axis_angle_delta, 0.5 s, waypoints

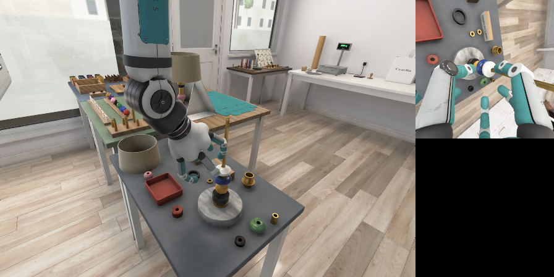R 506 60 224, 59 8 -81, 38 -90 19, 62, tips 0 -41 147, 39 -12 149, 21 29 146, -24 33 146, -58 -18 148. Base. Camera 241 -292 528, 53 71 -48, 81 -58 4

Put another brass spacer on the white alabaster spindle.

position: -1.5 10.1 -5.0; rotation: -0.34 0.38 0.86 26.6; gripper: 3.7; thumb: 0.0 1.4 -1.4; index: 7.3 -2.4 -2.0; middle: -0.7 -0.9 -1.4; ring: 0.9 -1.3 -1.4; little: -5.5 -1.8 -1.8
